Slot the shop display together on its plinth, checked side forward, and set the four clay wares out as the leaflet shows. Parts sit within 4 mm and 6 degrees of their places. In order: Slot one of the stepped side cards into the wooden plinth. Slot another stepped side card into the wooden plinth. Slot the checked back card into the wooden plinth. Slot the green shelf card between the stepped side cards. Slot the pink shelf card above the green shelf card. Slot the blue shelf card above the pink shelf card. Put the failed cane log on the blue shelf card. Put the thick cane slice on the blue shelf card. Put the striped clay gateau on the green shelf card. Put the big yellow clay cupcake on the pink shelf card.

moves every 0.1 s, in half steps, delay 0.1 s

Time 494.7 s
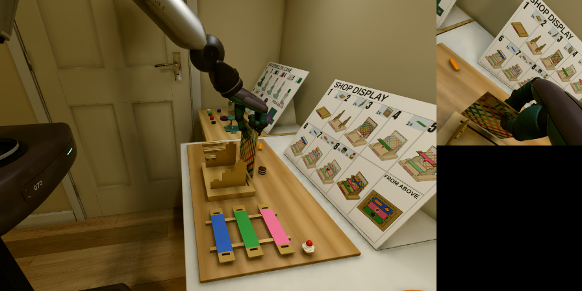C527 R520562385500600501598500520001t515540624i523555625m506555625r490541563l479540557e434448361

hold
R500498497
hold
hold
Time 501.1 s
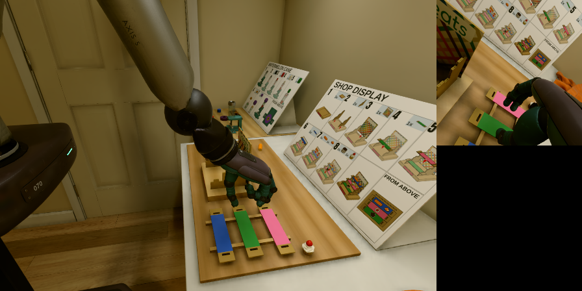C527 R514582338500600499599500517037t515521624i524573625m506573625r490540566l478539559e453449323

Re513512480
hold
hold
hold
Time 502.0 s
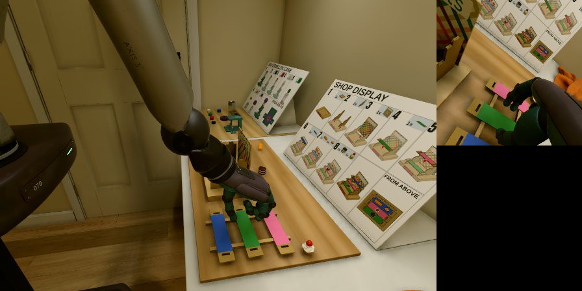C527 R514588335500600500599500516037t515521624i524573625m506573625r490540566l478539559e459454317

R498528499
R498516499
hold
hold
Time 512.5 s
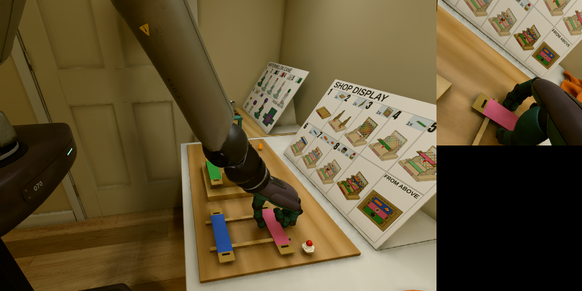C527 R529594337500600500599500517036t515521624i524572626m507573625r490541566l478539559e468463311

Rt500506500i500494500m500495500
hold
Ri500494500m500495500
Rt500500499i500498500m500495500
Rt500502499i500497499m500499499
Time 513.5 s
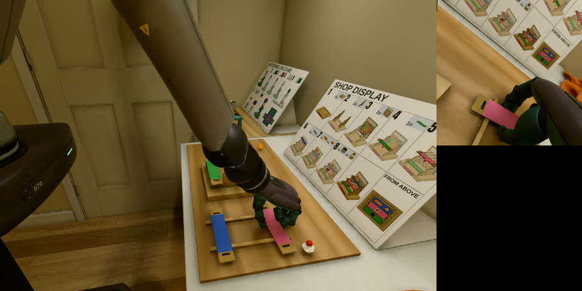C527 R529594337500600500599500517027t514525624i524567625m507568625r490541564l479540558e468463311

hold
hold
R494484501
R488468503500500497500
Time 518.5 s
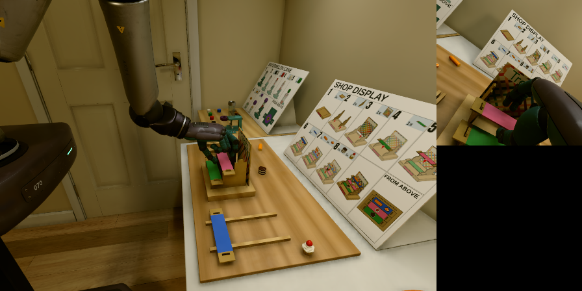C527 R502577383539592508591461512036t515521625i524573626m507573626r490540566l478539559e465461337

R485460432497500513500
R492476397495498522500e437438415
R499494372493498528500e442448403
R502510362494498531500
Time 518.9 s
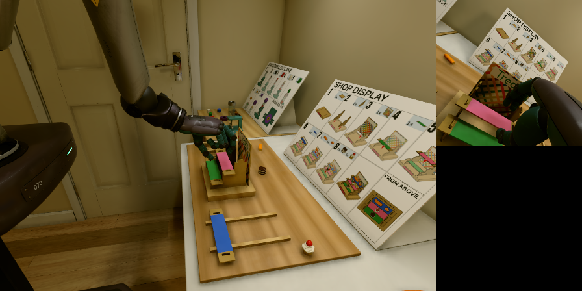C527 R500572374533594507593466513037t515521625i524573626m507573625r490540566l478539559e456451329

R503526364494498531500
R503542367494498531500
R503554374494498531500
R504558383495498529500
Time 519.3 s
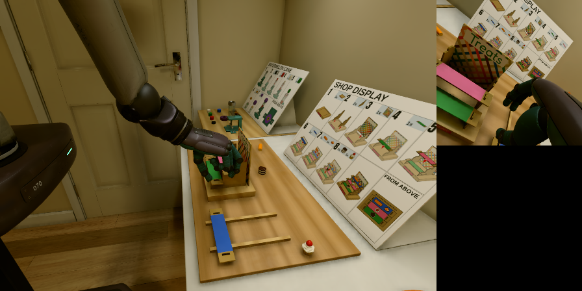C527 R500575352516599504597483515037t515521625i524573626m507573625r490540566l478539559e450447315

R502552404494498523500
R500538429496498518500
R498522458
R499510479499500504500
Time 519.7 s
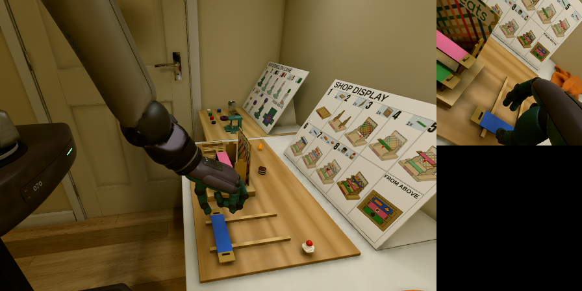C527 R500584335502600501599498517037t515521625i524573626m507573625r490540566l478539559e452450305

hold
R498500499
hold
hold
hold
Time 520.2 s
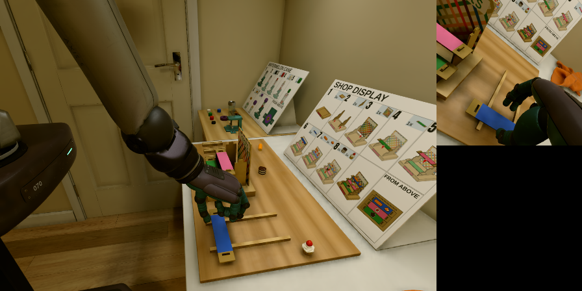C527 R500585333500600500599500517037t515521625i524573626m507573625r490540566l478539559e453451303

R500510500
R499522502
R500536500498498499500
R500540500
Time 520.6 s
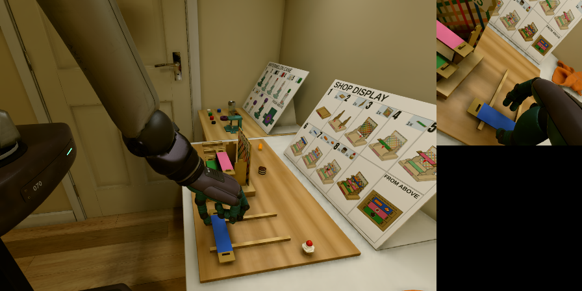C527 R500588333500600500599500517037t515521625i524573626m507573625r490540566l478539559e454452303

R500536500
R498528499500500500500
R498516499
hold
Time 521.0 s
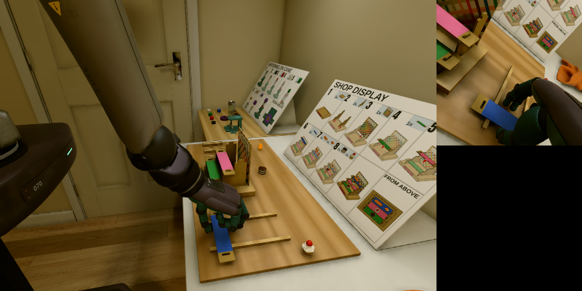C527 R500593333500600500598500517037t515521625i524573626m507573625r490540566l478539559e460458301

R497502500
hold
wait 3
Rt500506500i500494500m500495500
hold
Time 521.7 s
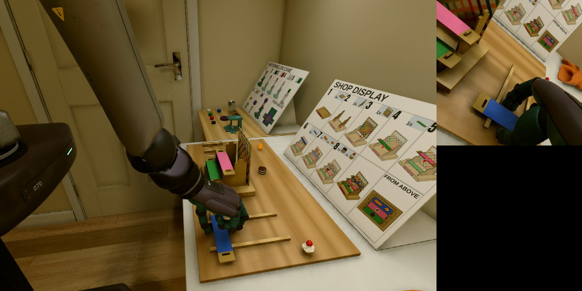C527 R500594333500600500598500517036t515521625i524573626m507572625r490540566l478539559e461459301

Rt500506500i500494500m500495500
Ri499494500m500495500
Rt500504499i499498499m500499499
Rr500500498l501500499
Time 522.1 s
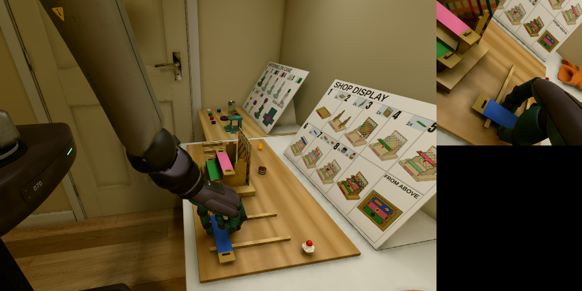C527 R500594333500600500598500517027t515525625i524567626m507567626r490540566l478539559e461459301

Rl501500498
Rt501504499r500500498
Ri500498500r500500498l500500498
hold
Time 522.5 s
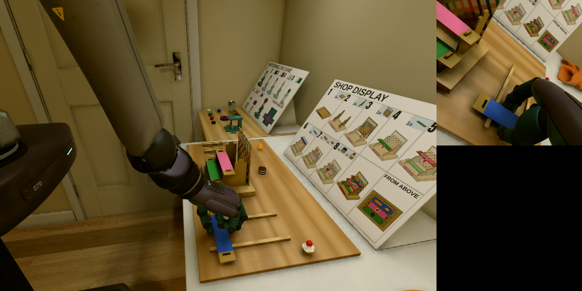C527 R500594333500600500598500517027t515526625i524568625m507568625r490540564l479539558e461459301

hold
R499482502
R499464507501500496500
R500438523502500484500e460460509
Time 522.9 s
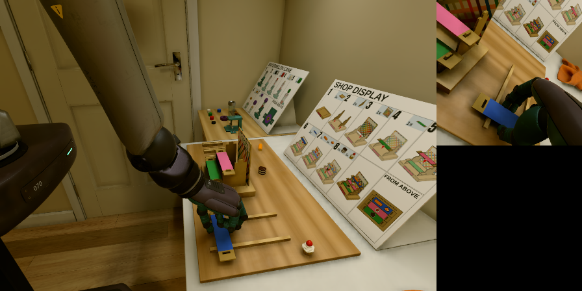C527 R500593333500600500598500517027t515526624i524568626m507569625r491540563l479539557e461458301

R499418543504500472500e455458515
R503406564507500462500
R505406581509500456500
R507420597509500453500
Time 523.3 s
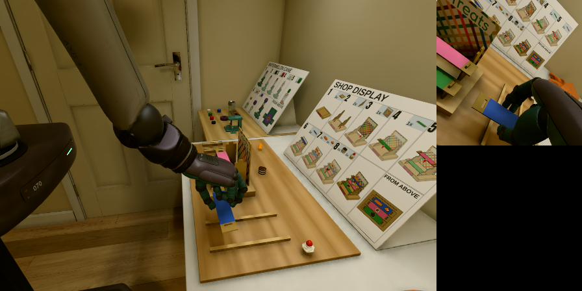C527 R501580341515599502597484517027t515526624i524568626m507569625r491540563l479539557e454451304

R509438611509500451500
R510458626509500451500
R511472634509500451500
R510482636510500452500
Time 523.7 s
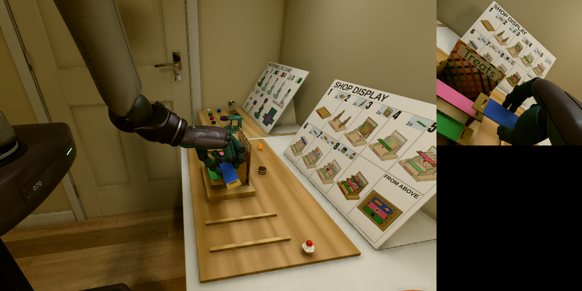C527 R504570359541591507589458516027t515526624i524568626m507569625r491540563l479539557e457452314

R509486630508500455500e578588605
R507490607507500462500
R503494579505502471500
R502496545
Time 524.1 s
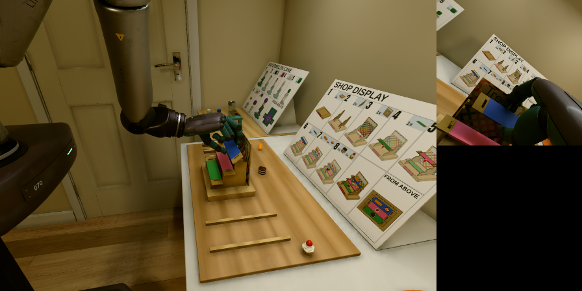C527 R507567379562578510577438514027t515526624i524568626m507569625r491540563l479539557e469464330

R501498521502500491500
hold
hold
Rt499503499i500497499m499499500
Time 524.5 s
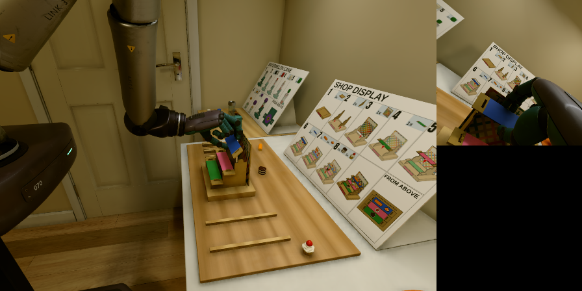C527 R507566384566575511573433513027t515526624i524568626m507568625r491540563l479539557e472469335

hold
R501504498503500500500
R504514498503498500500
R507520498503498500500
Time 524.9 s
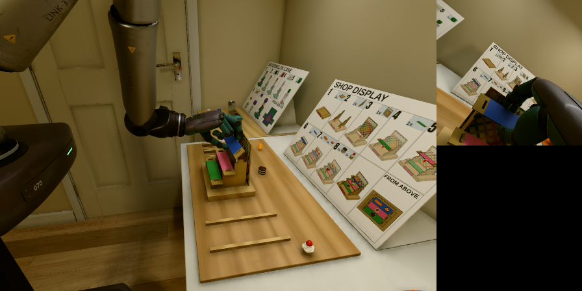C527 R508567384566574511573433512027t514526624i524567625m506569625r491540563l479539557e472469335

R507520498503498500500
R506516499
R503514500
R501510498
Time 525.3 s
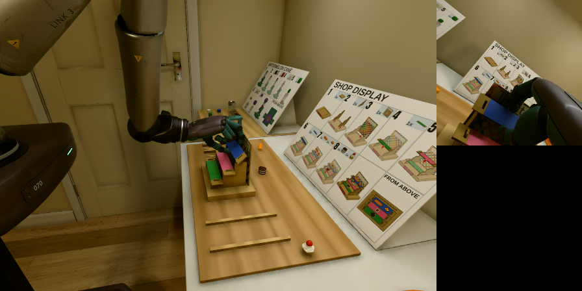C527 R509570384566574513573433512027t514526624i524567625m506569625r491540563l479539557e474472336

Rt502504500
hold
hold
hold
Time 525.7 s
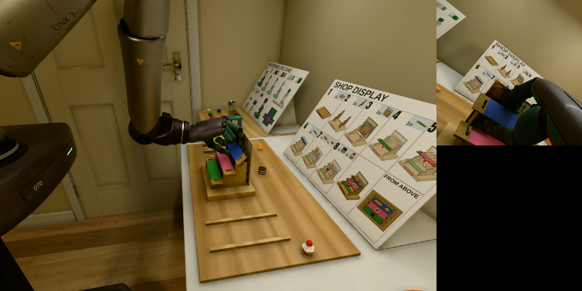C527 R509571384566574513573433512027t515526625i524568625m506569625r491540563l479539557e475474336

Rt500502500i500498500
Rt500501500i500499500
Rt500499500i500501500m500501500
Rt500497500i500503500m500504500
